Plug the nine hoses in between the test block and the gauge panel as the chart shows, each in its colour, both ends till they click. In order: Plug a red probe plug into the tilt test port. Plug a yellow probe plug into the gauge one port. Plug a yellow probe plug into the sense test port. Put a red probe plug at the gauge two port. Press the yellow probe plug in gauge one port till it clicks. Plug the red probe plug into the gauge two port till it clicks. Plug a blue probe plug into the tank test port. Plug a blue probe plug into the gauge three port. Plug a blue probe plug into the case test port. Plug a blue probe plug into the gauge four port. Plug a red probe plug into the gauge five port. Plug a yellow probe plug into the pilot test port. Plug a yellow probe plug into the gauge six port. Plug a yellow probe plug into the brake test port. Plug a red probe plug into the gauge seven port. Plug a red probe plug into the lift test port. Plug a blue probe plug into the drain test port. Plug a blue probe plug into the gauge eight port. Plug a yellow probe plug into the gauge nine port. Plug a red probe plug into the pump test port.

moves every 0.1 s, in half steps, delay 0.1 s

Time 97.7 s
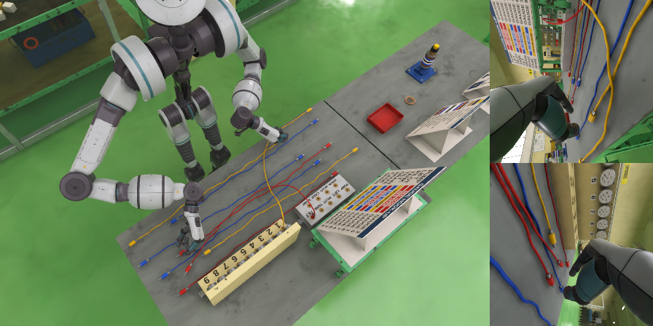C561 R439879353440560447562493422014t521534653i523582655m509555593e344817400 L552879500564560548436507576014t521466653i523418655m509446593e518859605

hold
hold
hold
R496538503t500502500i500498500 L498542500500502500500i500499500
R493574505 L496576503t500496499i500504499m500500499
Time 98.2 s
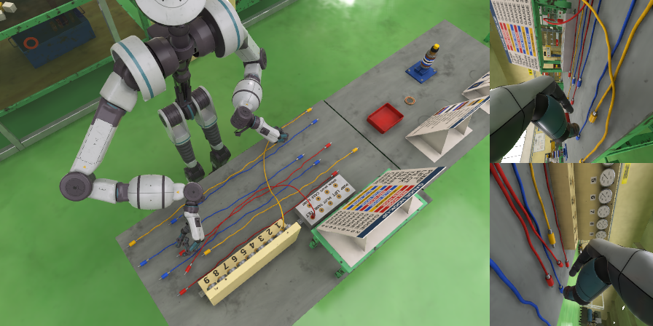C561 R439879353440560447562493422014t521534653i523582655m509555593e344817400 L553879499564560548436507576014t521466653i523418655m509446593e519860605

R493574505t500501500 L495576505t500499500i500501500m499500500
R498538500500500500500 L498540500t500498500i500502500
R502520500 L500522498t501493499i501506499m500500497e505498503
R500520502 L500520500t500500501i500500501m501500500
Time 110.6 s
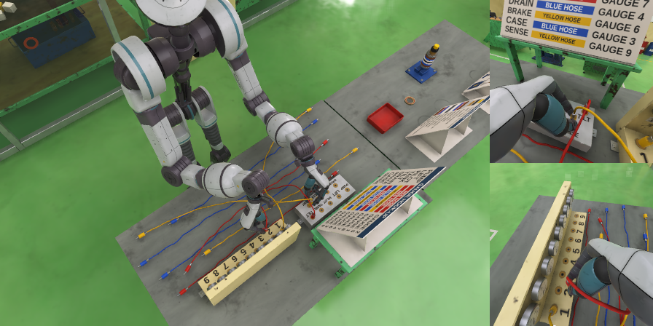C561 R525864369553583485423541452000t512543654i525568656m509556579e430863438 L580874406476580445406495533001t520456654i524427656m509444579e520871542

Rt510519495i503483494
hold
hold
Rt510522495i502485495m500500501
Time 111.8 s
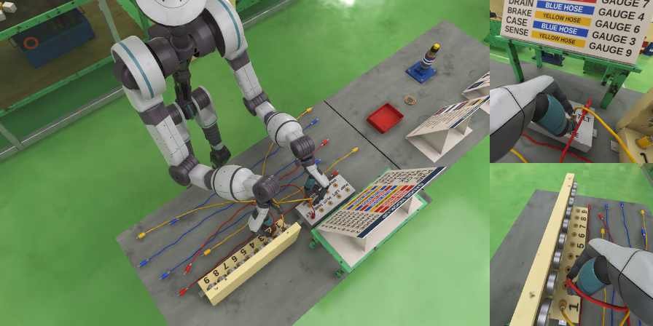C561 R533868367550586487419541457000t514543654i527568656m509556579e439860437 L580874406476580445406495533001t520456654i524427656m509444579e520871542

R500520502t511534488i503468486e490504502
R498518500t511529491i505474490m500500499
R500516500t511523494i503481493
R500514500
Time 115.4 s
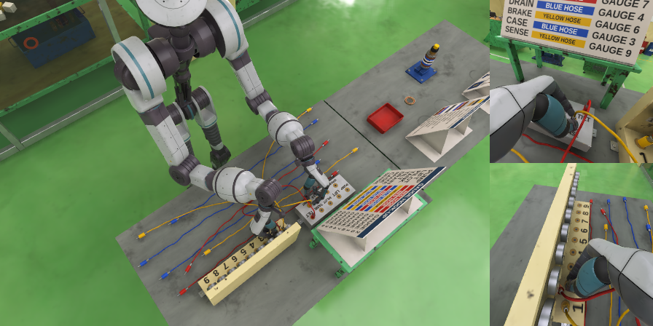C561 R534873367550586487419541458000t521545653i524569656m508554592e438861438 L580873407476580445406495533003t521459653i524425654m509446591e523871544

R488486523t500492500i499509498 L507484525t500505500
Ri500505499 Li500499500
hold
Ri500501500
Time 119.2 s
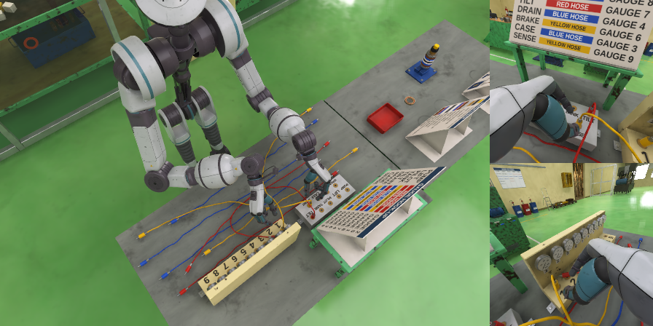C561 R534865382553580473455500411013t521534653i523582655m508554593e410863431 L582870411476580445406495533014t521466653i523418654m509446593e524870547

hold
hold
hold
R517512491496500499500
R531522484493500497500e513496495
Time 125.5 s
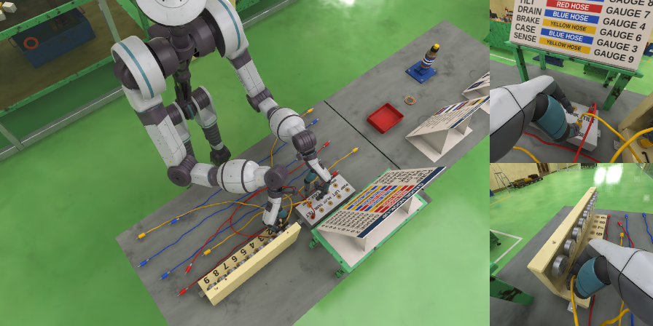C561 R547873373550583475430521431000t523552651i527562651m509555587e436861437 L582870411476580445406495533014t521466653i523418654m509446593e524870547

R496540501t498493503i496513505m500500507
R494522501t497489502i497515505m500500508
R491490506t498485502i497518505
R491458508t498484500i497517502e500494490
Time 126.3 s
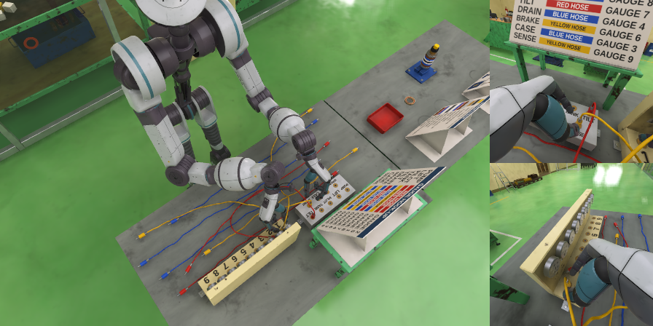C561 R543870377549583475430521432018t521530653i523584655m509554593e433862438 L581870411476580445406495533014t521466653i523418654m509446593e524870547

hold
Rt500502500
Rt500501500
hold
R500500500498498500500t500502500i501496500
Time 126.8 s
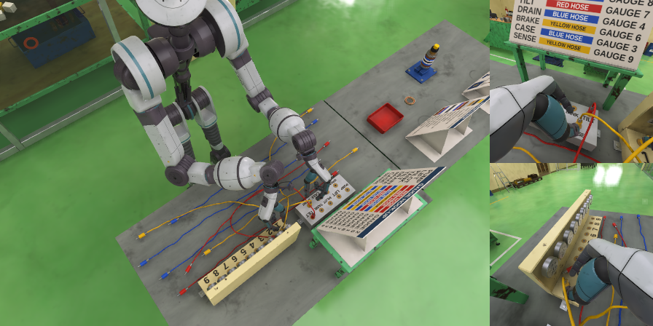C561 R542870377549583475430521432014t521534653i523582655m509554593e433862439 L582870411476580445406495533014t521466653i523418654m509446593e524870547

R502502498492488502500t500501500i500497500
R501506494484478501500t500506499i501492498m500500499
R500508492478470502500t500501500i500498500m499500500
R503506493478470502500t500501500i500498500e443498470
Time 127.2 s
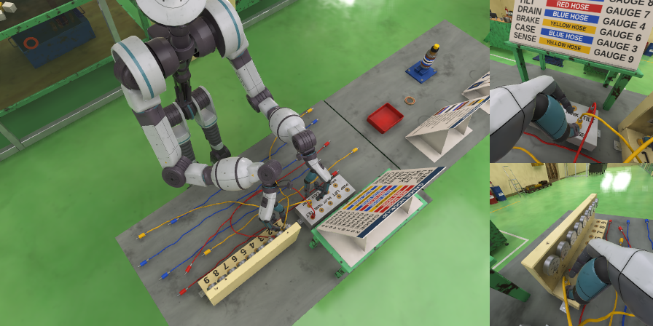C561 R543870376551582474437515424008t521537653i524576654m509554593e429863437 L582870411476580445406495533014t521466653i523418654m509446593e524870547

R509504492484478501500t501504499i501495499m500500498
R515504491492488500500t500501500i500498500m501500500
R513506493t500503500i501496500
Rt499502501i500498501m500500501
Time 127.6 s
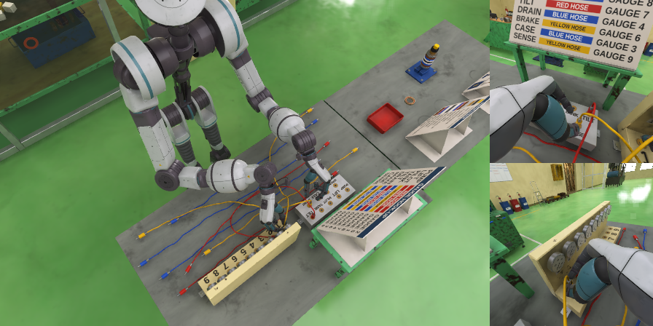C561 R545871375553580473448506415004t522539653i524574655m509554592e422862432 L581870411476580445406495533014t521466653i523418654m509446593e524870547

R500502500500500498500t500503500i501496500
R498502500t500504500i500495500
R498504500t500505500
R500504500i499500500
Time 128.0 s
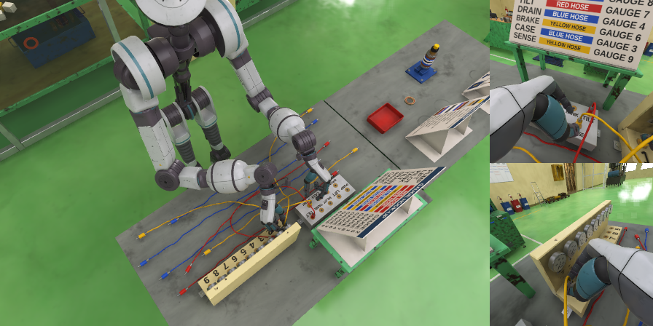C561 R545871374554580473448506415000t522542653i524570655m509554592e422862432 L581870411476580445406495533014t521466653i523418654m509446593e524870547

R500514500t500504499i501494498
R500522500t501515494i503483493m500500497
R500528500t503525490i505472488m500499496
R500534502t503529488i505471487
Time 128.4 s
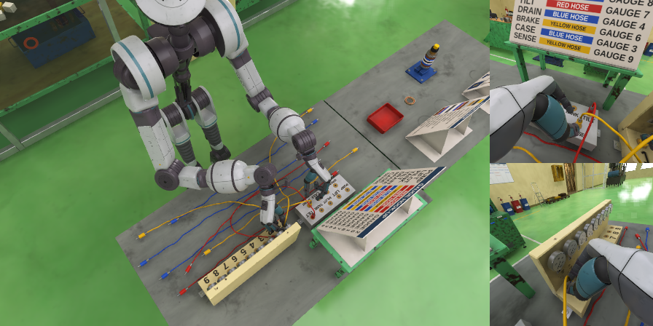C561 R545872374554579472448506415000t522544653i525568654m509554591e422862433 L581870411476580445406495533014t521466653i523418654m509446593e524870547

R502540502i505472487m500500496
R502538502i504472487m500500496
R502540502m500500496
Rm500500496e496504501
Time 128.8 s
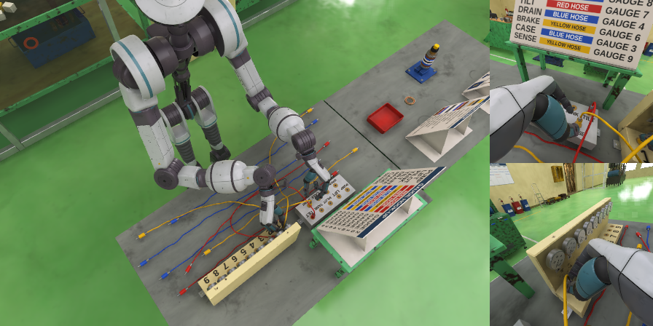C561 R545874374555578472448506415000t523545653i526567655m509554586e421863434 L581870412476580445406495533014t521466653i523418654m509446593e524870547

hold
Ri504471486m500500496
Rt502525491i504474489m500500497
Rt501520493i503479491m500501498
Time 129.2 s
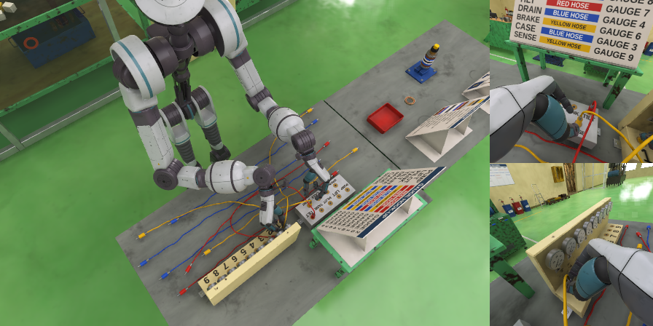C561 R545874374555578472448506415000t523545653i526567655m509554582e421863433 L581871412476580445406495533014t521466653i523418654m509446593e524870548

Rt500518494i502481493
R504530501t499516495i500483493m500501501
R506510497t495505498i493494496m500500506
R500502502t497493500i496507499m500500507
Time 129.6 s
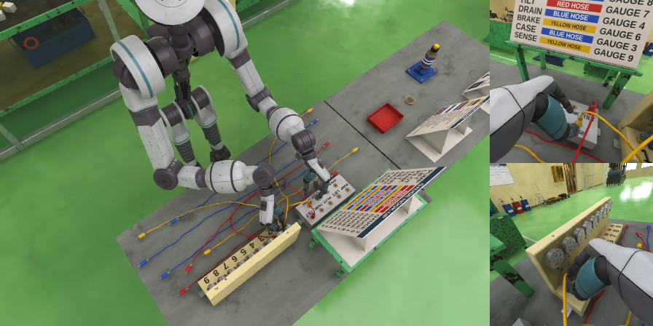C561 R545874374555578472448506415000t523545652i528568655m509555581e421863433 L581870412476580445406495533014t521466653i523418654m509446593e524870548

R493490507t499489501i498514500m500500508
R484480513t499488501i497515500m500500507
R475472517i496512500m500500506e483498495
R474480515t500497500i498503500
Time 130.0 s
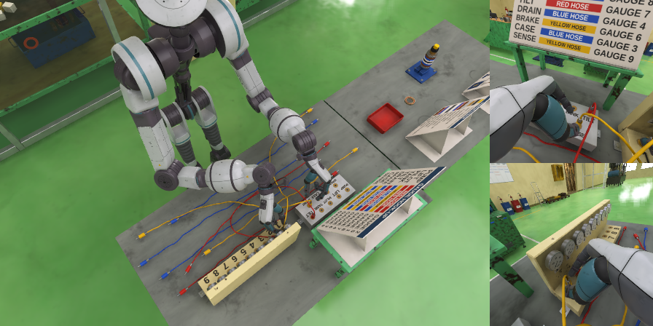C561 R543871376554580473448506415013t521535653i524582655m509555591e421863433 L582870411476580445406495533014t521466653i523418654m509446593e525870547

Ri499499500
Rt500501500
Ri500498500
R500504502
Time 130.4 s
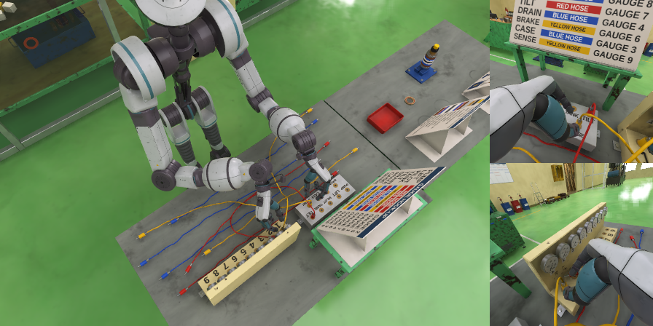C561 R540869377554580473448506415015t521534653i523583655m509555593e418863433 L582870411476580445406495533014t521466653i523418654m509446593e525870547

hold
hold
R498506502
R498508502
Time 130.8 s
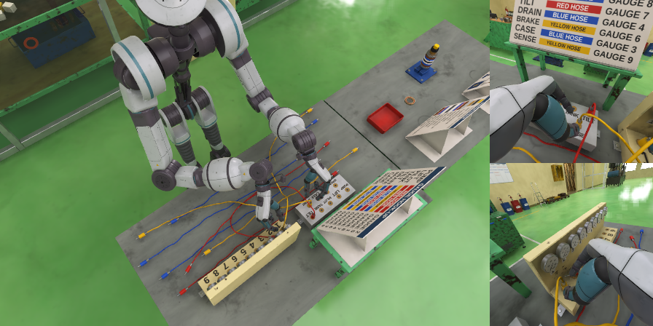C561 R540869377554580473448506415014t521534653i523582655m509555593e418863433 L581870411476580445406495533014t521466653i523418654m509446593e525870547

hold
hold
hold
R491492506498498498500 L486466521
R484484511 L472428544
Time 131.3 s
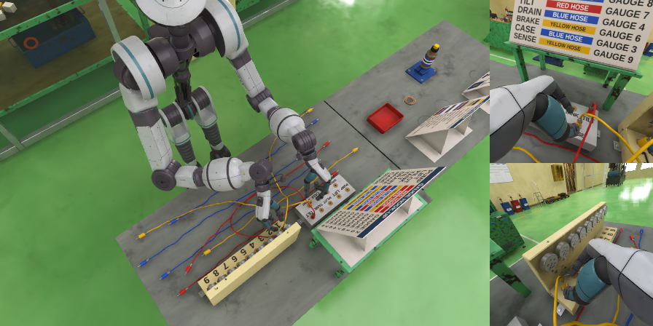C561 R540870377554580473448506415014t521534653i523582655m509555593e418863433 L582870411476580445406495533014t521466653i523418654m509446593e524870547

R474476513497496496500 L467404561
R468478512497496496500 L470408565
R457484510497496494500 L479412569e526490530
R452486507497496494500 L487416570502504500500
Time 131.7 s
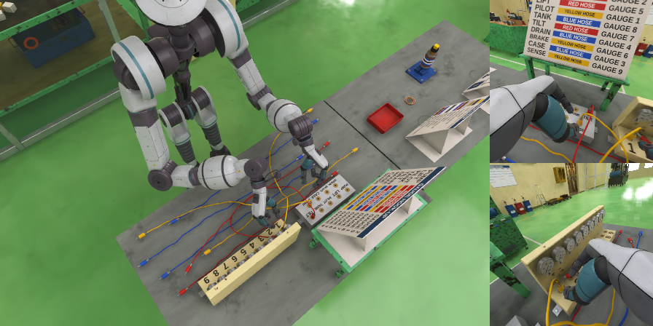C561 R536865380556578472450505414014t521534653i523582655m509555593e413864433 L576853421477580445406495533014t521466653i523418654m509446593e525870552

R456492504497496496500 L494434562508510490500
R460496504497496496500e450500495 L500452551513516481500
R463498499497498496500e452498493 L504464542515520475500
R463500497497498496500 L508468539517522472500
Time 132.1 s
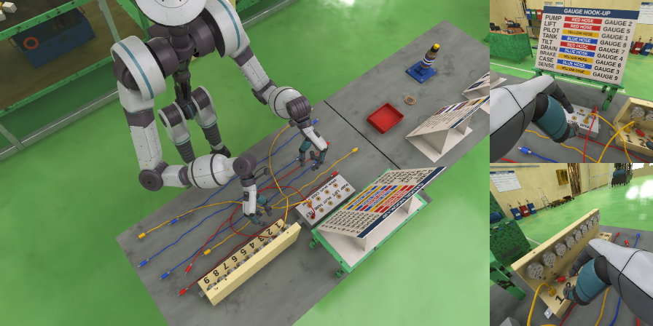C561 R527863381560575472453505412014t521534653i523582655m509555593e402865433 L574839434480583449407500538014t521466653i523418654m509446593e533866558

R465500497498496498500 L509470537517522470500
R463504499498496498500 L510476539517522470500
R463506497498498498500 L512482539517522470500
R463506497497498496500 L516486540517522470500
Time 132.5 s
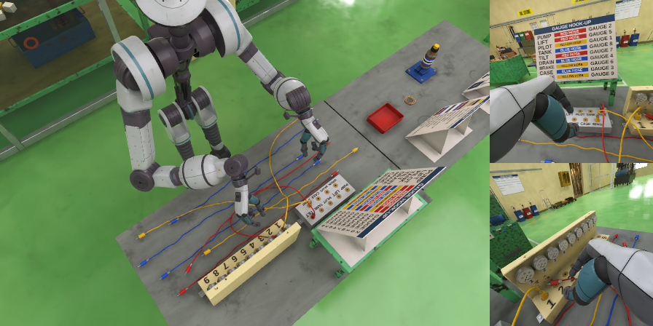C561 R520863380561574472455504411014t521534653i523582655m509555593e392864433 L576834442491592461415514552014t521466653i523418654m509446593e545860567

R463508497497498496500 L518488539517522472500
R465510497497498496500e447492500 L520492539517520472500
R464510495497498496500 L522492539517520470500
R466510492497496496500 L524496538515520471500
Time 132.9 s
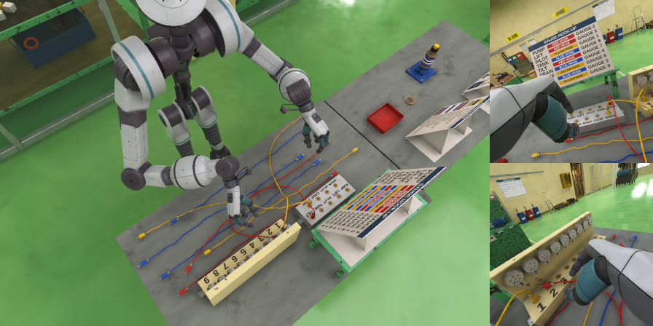C561 R512864380564572472456504410014t521534653i523582655m509555593e382864434 L581831451506596473428523566014t521466653i523418654m509446593e554851578

R466514492 L526500538515522471500
R468514494498498498500 L528502539517522472500
R468514494497498496500 L530504539517522470500
R470516494497498496500e451488501 L530506539517520470500
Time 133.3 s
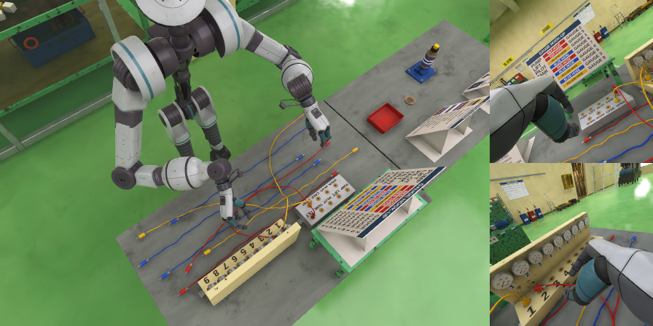C561 R506866378565570472458503409014t521534653i523582655m509555593e373862434 L586830459523596481444529578014t521466653i523418654m509446593e560841591

R472516491497496496500 L530510541515520471500
R476518492 L532510541515520471500
R478520492497498496500 L534514540515522471500
R480520494497498496500 L536514540517522472500
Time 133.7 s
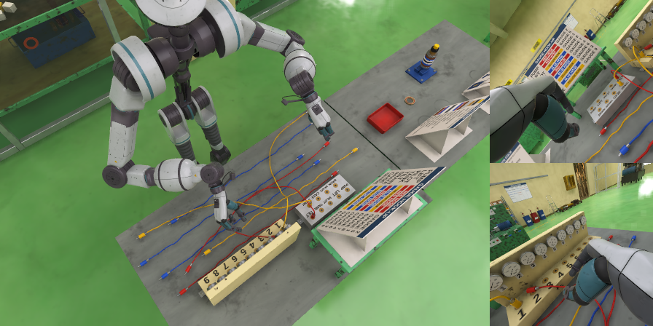C561 R500869377568568472460502408014t521534653i523582655m509555593e364859435 L593832467540591487463529588014t521466653i523418654m509446593e563830605

R482522493497498496500 L539516541517520472500
R486522491497498496500 L538516539515520471500
R490526492498498498500 L539520541515520471500
R495524493498496498500 L541520541517520470500
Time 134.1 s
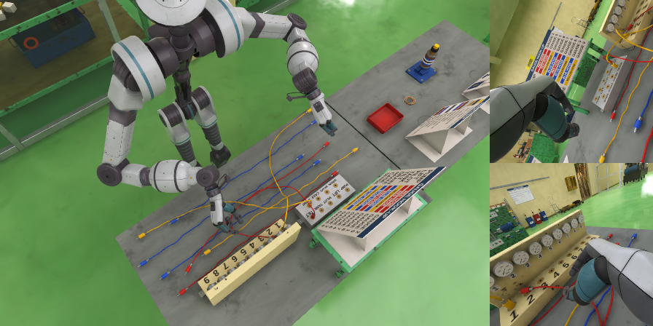C561 R497873375570566472461502408014t521534653i523582655m509555593e358858436 L602834475556582490482524595014t521466653i523418654m509446593e565816618

R499522494497496496500e488494500 L541520541517520470500
R500526492497498496500e490496502 L541520541517520470500
R503524493497498496500e496500503 L538520537515520473500
R505520495e501502506 L535518534512516477500
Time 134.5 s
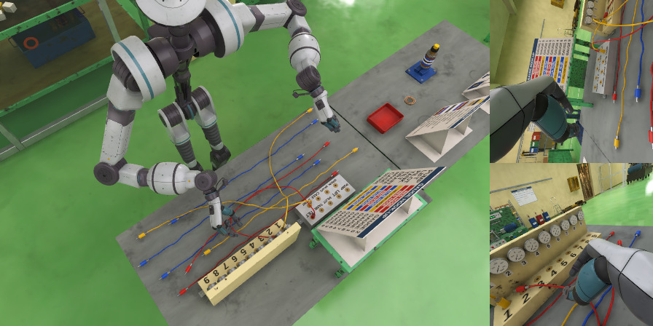C561 R496878373571564473464501407014t521534653i523582655m509555593e355857437 L610838484571570489500515599014t521466653i523418654m509446593e564804629

R506516497e503504504 L525514526509512482500
R506508497498500498500 L518506517506508489500
hold
L502500502502500498500
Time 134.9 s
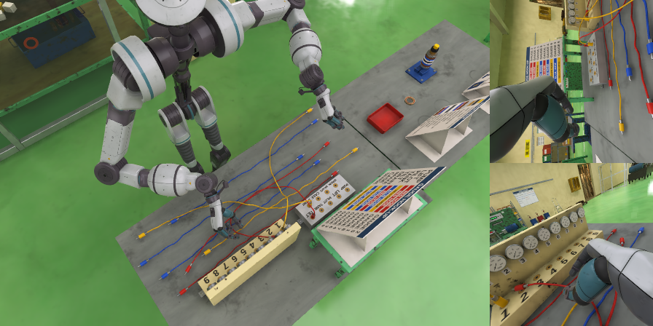C561 R497881373572563473464500407014t521534653i523582655m509555593e356858438 L616840489578561487511507599014t521466653i523418654m509446593e561798634

hold
hold
hold
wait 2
R502498498 L502502498
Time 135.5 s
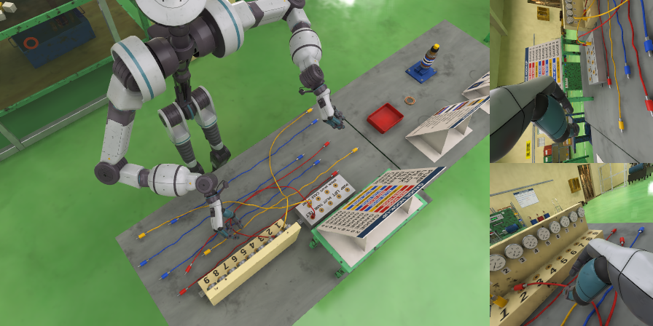C561 R497881373573563472464500407014t521534653i523582655m509555593e356858438 L616840489579560487512506599014t521466653i523418654m509446593e561798634

hold
hold
R500500500
hold
hold
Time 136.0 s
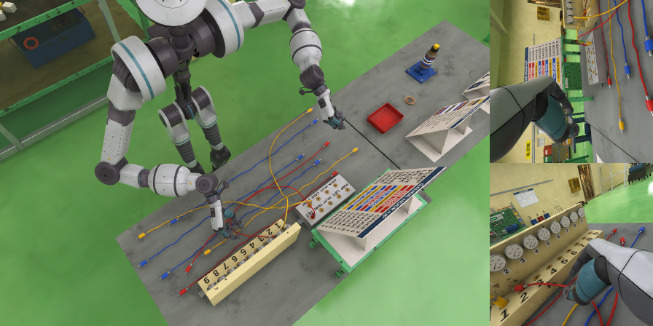C561 R498881372573563472464500407014t521534653i523582655m509555593e356858438 L617840489579560487512506599014t521466653i523418654m509446593e562798634

R513512495
R525524493 L500500500
R533532492
R531530492
R519518494
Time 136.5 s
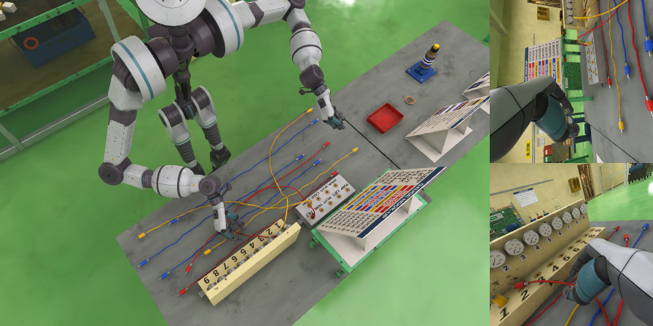C561 R502885371572563472464500407014t521534653i523582655m509555593e360860438 L617840489579560487511506599014t521466653i523418654m509446593e562798634

Re505498495
R500500500
Ri500499500
Rt500504500i501495500
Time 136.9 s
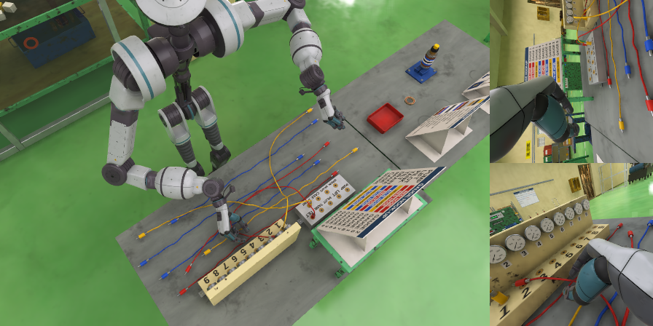C561 R504887370573563472464500407014t521534653i523582655m509555593e363860438 L617840489579560487512506599014t521466653i523418654m509446593e562798634

hold
Ri501495500
Rt500503500i500495500
Rt500503500i500496500
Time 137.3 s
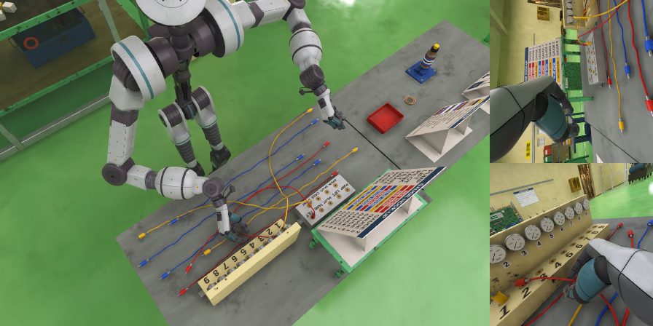C561 R504887370572563472464500407008t522538653i524577655m509555593e363861438 L617840489579560487512506599014t521466653i523418654m509446593e562798634

Rt500503500i500495500
Rt500504500i501495500
Ri501495500
Rt500504500i501495500
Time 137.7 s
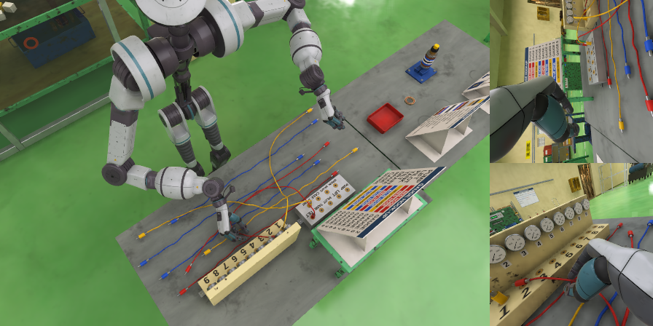C561 R504887370572563472464500407002t522541653i524572655m509555593e363861438 L617840489579560487512506599014t521466653i523418654m509446593e562798634

Rt499504500i500495500
Ri500495500
Rt500504500i501495499
Rt500505500i501494499
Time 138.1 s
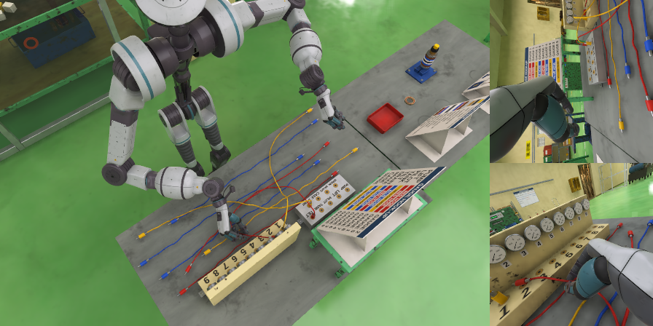C561 R504887370572563472464500407000t521544653i525567656m509555593e363861438 L617840489579560487512506599014t521466653i523418654m509446593e562798634

Rt500506500
Rt500506498m500500499
Rt501517494i503484494m500500497
Rt502526490i504475489m500499496
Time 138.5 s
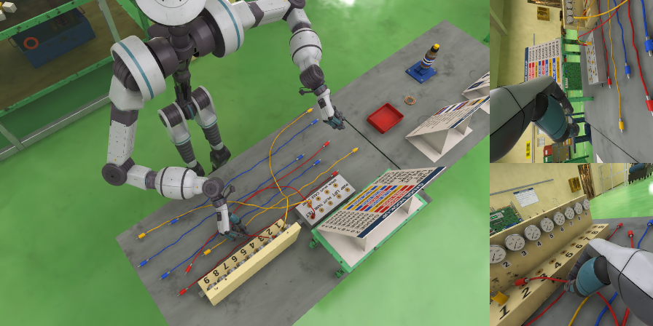C561 R504887370572563472464500407000t522545654i525566655m509555593e363861438 L617840489579560487512506599014t521466653i523418654m509446593e562798634

R500498500t502528489i505473488m500500496
R500488500m500500496
R500476500m500500496
R500470500m500500496
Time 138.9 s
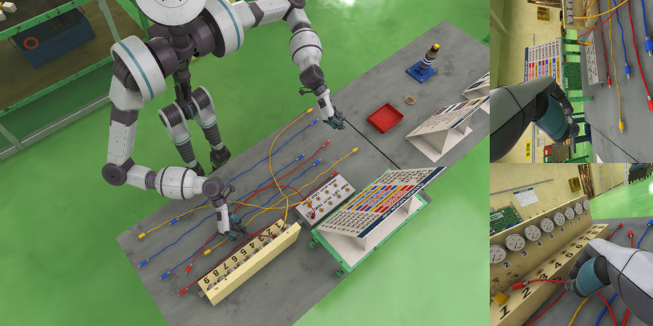C561 R504887370572563472464500407000t522548653i525563655m509555588e363860438 L617840489579560487512506599014t521466653i523418654m509446593e562798634

R500470500m500500496
R500482500m500500496
Rm500500496
Rm500500496
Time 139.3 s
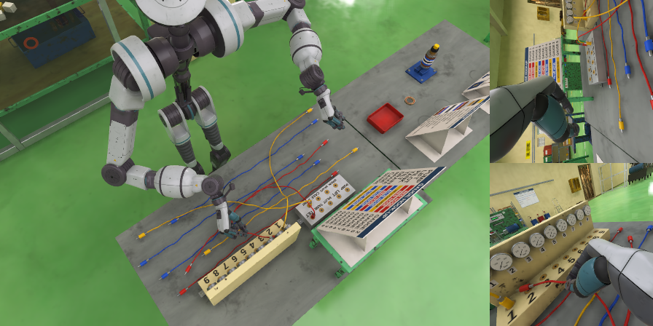C561 R504881370572563472464500407000t522548653i525563655m509555583e363860437 L617840489579560487512506599014t521466653i523418654m509446593e562798634

Rm500501497
hold
Rm500501499
hold
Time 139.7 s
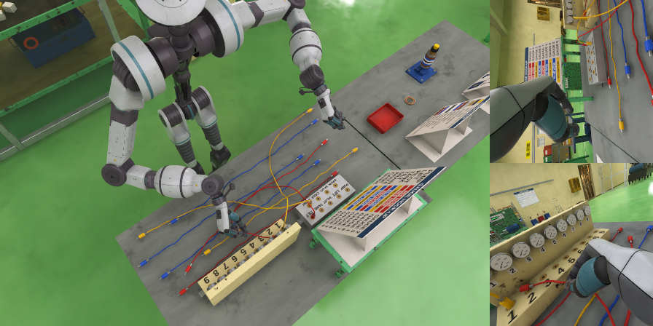C561 R504881370572563472464500407000t522548653i525563655m509555579e363860437 L617840489579560487512506599014t521466653i523418654m509446593e562798634

hold
R497462507500510500500e512504498
R492424514500518500500e529512503
R493400518500524500500e544518506
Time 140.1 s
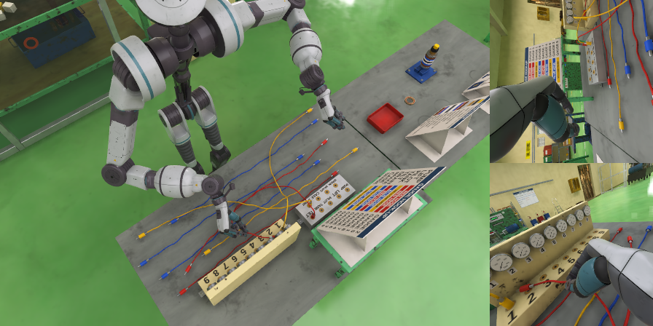C561 R504879371572563471462500407000t522548653i525563655m509556579e364860437 L617840489579560487512506599014t521466653i523418654m509446593e562798634

R489404518500526500500e554520508
R481404516500530500500e556520507
R466416513500532502500e553518510
R455434509500536500500e548518517
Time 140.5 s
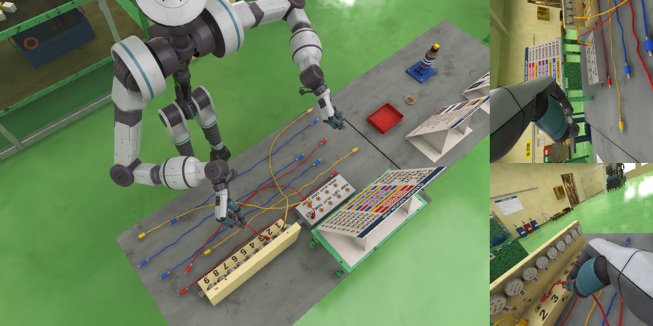C561 R501860374566563459447500415000t522548653i525563655m509556579e372864438 L617840489579560487511506599014t521466653i523418654m509446593e562798634

R446458506500540500500t502525490e541518523
R440482504500542502500e538522539
R435494498498544502500e542534569
R430506495498542502500e545540597
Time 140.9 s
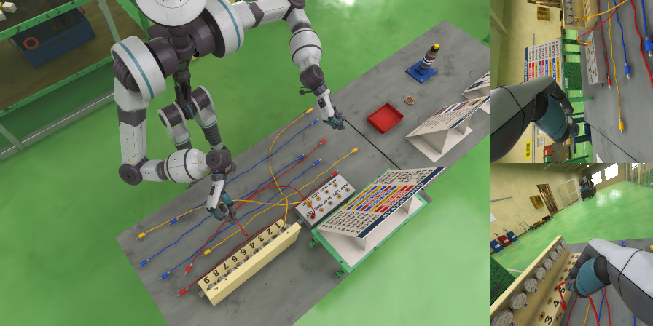C561 R490850375554563444427501431000t522549653i525563655m509556579e380867443 L617840489579560487512506599014t521466653i523418654m509446593e562798634

R426514496500542502500e546540611
R424516494500540500500e540530600
R422518495498542500500
R422522495498542502500
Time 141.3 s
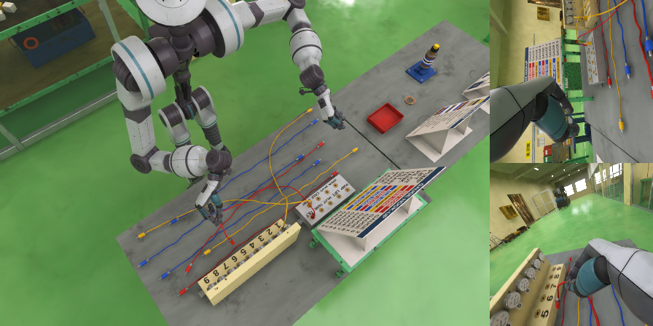C561 R475852373537563432411501454000t522549653i525563655m509556579e388874463 L617840489579560487512507599014t521466653i523418654m509446593e562798634

R425522492498540502500
R435534492500534502500e500502520
R450548495500528502500e494502522
R471560497e488502525
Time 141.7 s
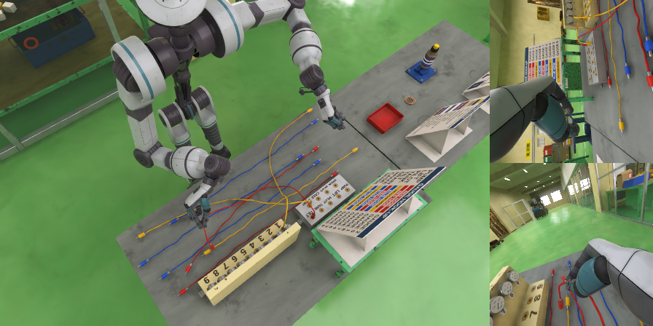C561 R459857372518563425403501478000t522549653i525563655m509556579e389876470 L617840489579560487512506599014t521466653i523418654m509446593e562798634

R488572502e485502527
R506572509500502500500e491502526
R522568518e503502528
R543562532e520504531
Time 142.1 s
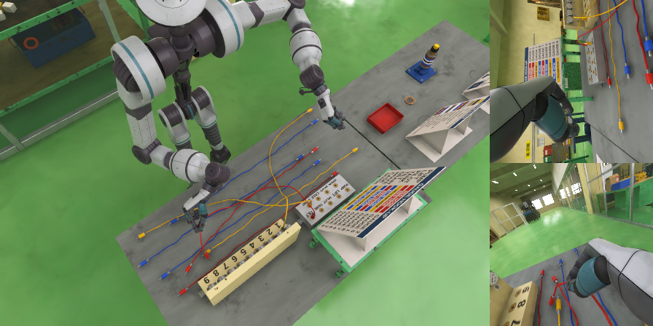C561 R456870372512563423401500485000t522549653i525563655m509556579e387876475 L617840489579560487512506599014t521466653i523418654m509446593e562798634

R558554546e532506530
R567550552e541506531
R565548551e540504529
R548546538
